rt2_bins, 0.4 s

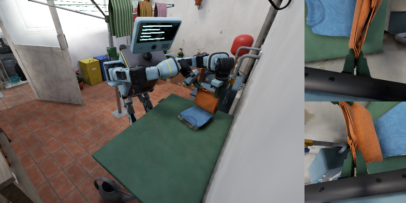R 520 215 981, 53 52 -67, 6 -81 -58, 6. L 650 220 984, -1 13 -99, -7 99 13, 7. Base. Camera 1061 -519 1409, -71 45 -55, 52 85 3

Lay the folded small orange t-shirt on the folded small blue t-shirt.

0 127 126 120 127 127 130 242 128 126 120 128 128 128 241 128 128 128
